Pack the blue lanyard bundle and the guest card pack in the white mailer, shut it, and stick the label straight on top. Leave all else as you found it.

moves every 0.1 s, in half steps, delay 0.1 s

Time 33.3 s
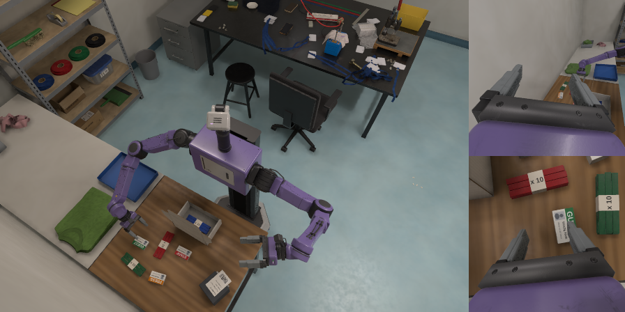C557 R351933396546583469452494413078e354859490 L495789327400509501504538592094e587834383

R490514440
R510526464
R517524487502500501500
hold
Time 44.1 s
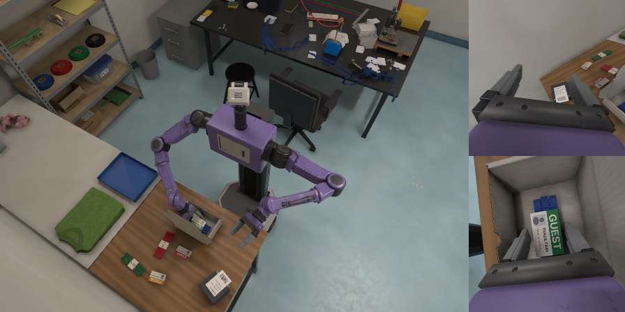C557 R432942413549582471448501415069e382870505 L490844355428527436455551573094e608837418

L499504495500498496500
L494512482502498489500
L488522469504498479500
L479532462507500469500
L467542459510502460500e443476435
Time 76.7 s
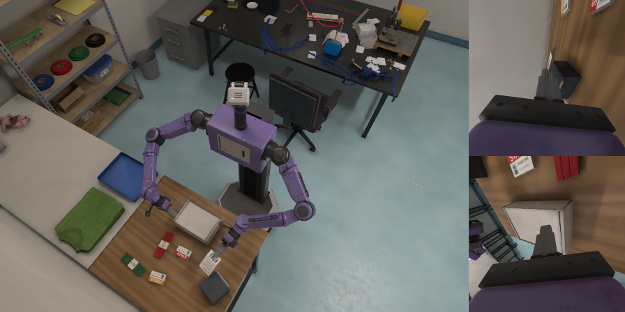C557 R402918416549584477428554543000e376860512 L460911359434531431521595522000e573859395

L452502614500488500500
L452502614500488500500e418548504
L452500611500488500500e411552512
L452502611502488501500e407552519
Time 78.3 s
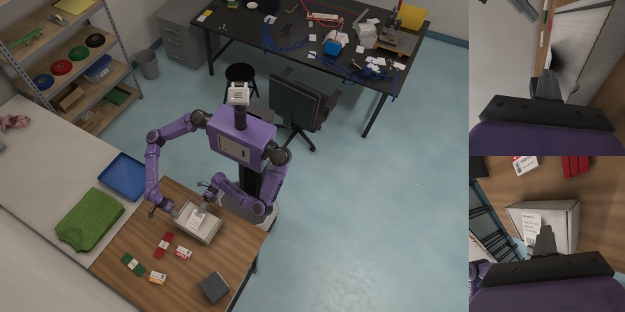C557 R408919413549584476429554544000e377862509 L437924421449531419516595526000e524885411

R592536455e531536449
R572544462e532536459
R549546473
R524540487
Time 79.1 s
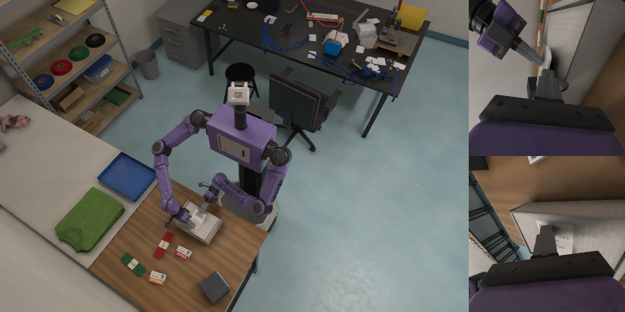C557 R428930403550583475429555544000e384870498 L437927422449531419516595526000e524886412

L502498501500500500510
L501496503500498500509
L509496512e504508505
L514496523
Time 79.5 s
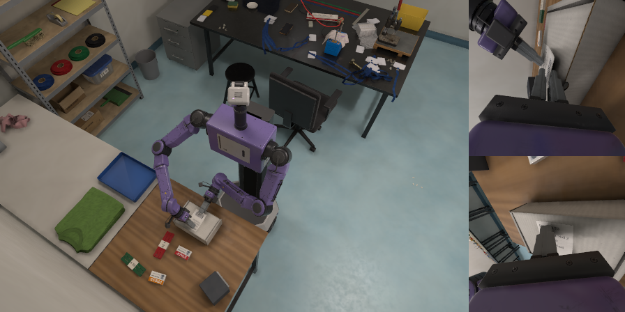C557 R428930403550583475429555544000e384870498 L437926422449530419516595526008e524886412

L519494530
L520490533500500500492
L517486529
L516482524
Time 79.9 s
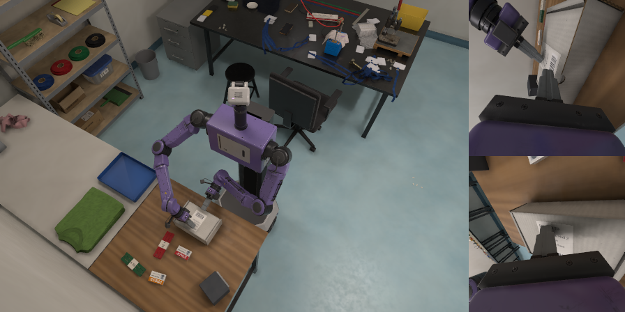C557 R428930403549583475429555544000e384870498 L440925428450531419516595526000e524887413

L508486514
hold
hold
hold
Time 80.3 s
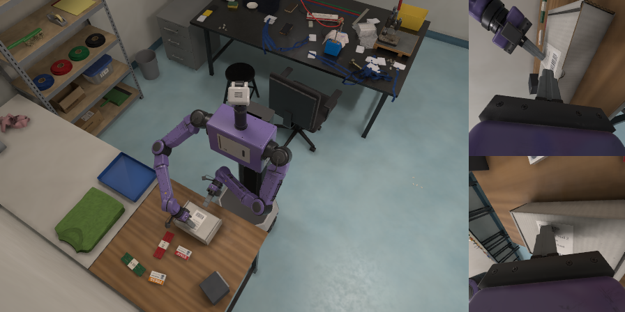C557 R428930403549583475429555544000e384870498 L443923431450531419516595526000e524887414

hold
hold
hold
L499502497
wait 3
L492500486507500497500
L483502471513502494500
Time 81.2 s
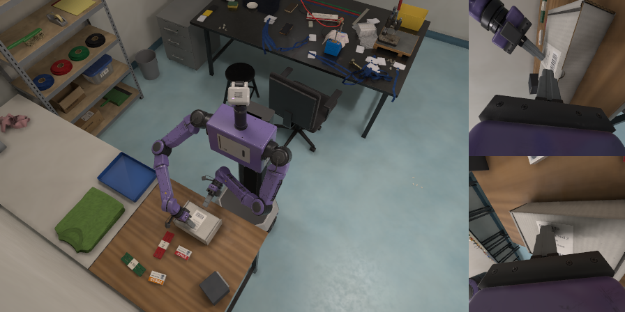C557 R428930403549583475429555544000e384870498 L442923431450531419516595526000e524887414

L472504450522502487500e515488479
L463508438526500483500e520488479
L460508431532500482500e519490481
L458508430532502482500e514488485
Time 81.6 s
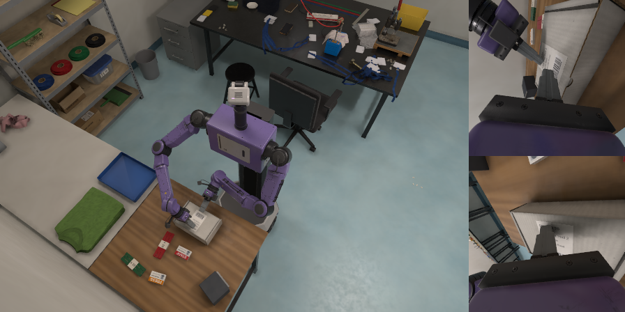C557 R428930403549583475429555544000e384870498 L438924423452543423523590536000e526885410

L464512441527502486500e508494491
L471520452521502489500e504498498
L481528470511500493500e501506503
L491528483e500508507
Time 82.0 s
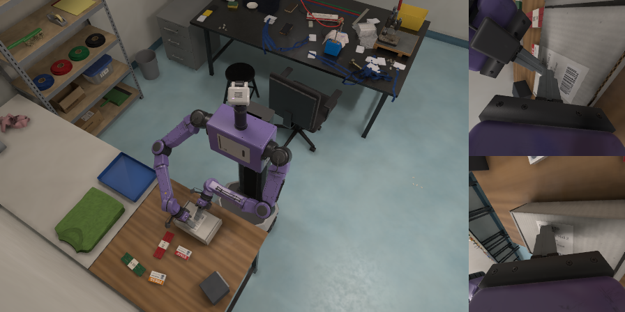C557 R428930403549583475429555544000e384870498 L431927411457561433532579552000e528884409

L506520509
L517510529
L527504544
L532504552
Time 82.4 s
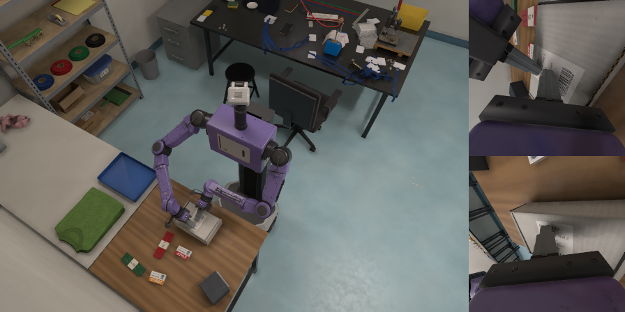C557 R428930403550583475429555544000e384870498 L432929413458561433532579552000e528885409

L533504553e507508504
L532498547501500498511
L530476528
R500506500 L530454504503500499534
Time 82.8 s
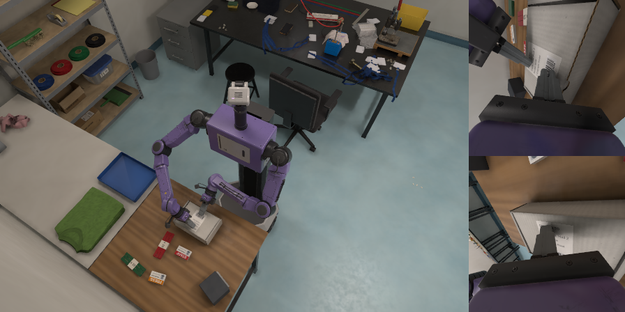C557 R428930403550583475429556544000e384870498 L437928422457561433532579552010e528886410

R498490499 L534428474e530468462
R495468501502500501509 L543420456500500500512e543462456
R481446507 L540426457
R467434520502500501518 L531444468
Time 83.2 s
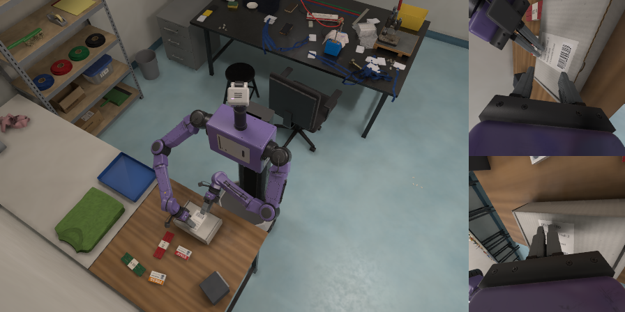C557 R428926403549583475429555544008e384869498 L444917418457562434533579552050e533881404

R442438538 L518468483
R422446551501500498517 L507486492
R411456554
R418460551500500500507
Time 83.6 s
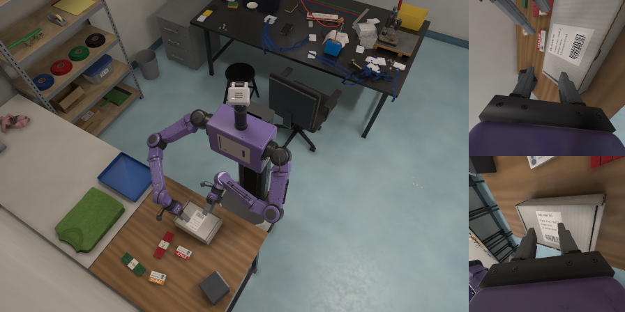C557 R419916409549584475429555545044e378863505 L448911415457562434533579552050e537876400

R436468541
R455476529
R476488516
R489496507
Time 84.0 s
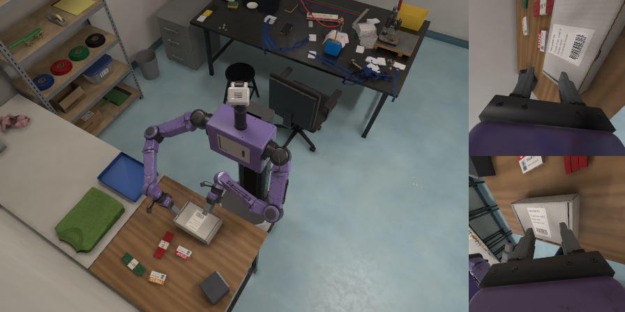C557 R405910418549584475429555545051e374857514 L448911415457561434533579552050e537876400

hold
hold
hold
hold
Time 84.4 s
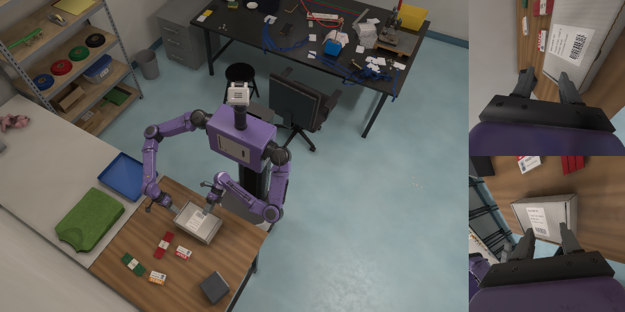C557 R404910418549584475429555545051e374857515 L448911415458561434533579552050e537876400

hold
hold
hold
hold
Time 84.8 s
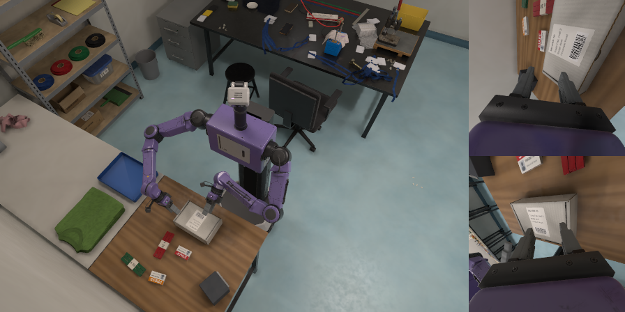C557 R404910418549584475429555545051e374857515 L448911415458561434533579552050e537876400

hold
hold
hold
hold
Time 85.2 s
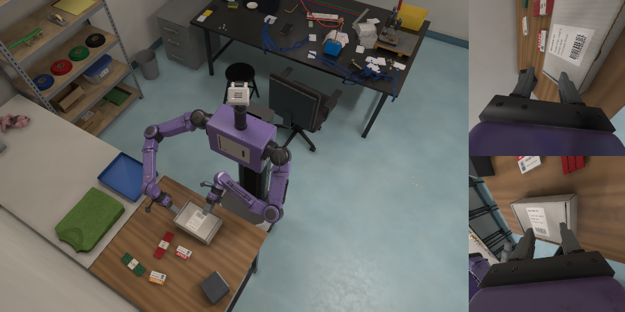C557 R404910418549584475429555545051e374857515 L448911415458561434533579552050e537876400

done
